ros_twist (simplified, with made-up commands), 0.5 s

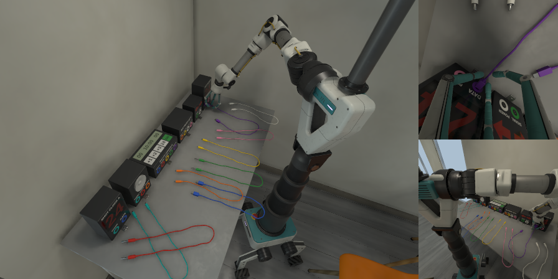R 253 -721 39, 17 -16 -97, 47 88 -6, 25, tips 0 -19 200, 16 9 199, -16 10 200. Base. Camera 576 498 1029, -18 -66 -73, -98 22 4

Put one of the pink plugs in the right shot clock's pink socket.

twist: {linear: {x: -0.009, y: 0.070, z: 0.068}, angular: {x: 0.06, y: -0.02, z: 0.07}}
gripper: {position: 0.024}
thumb: {thumb_x: 0.000, thumb_y: 0.000, thumb_z: 0.000}
index: {index_x: 0.000, index_y: 0.000, index_z: 0.000}
middle: {middle_x: 0.000, middle_y: 0.000, middle_z: 0.000}
cmd_vel: {linear: {x: 0.000, y: 0.001}, angular: {z: -0.001}}
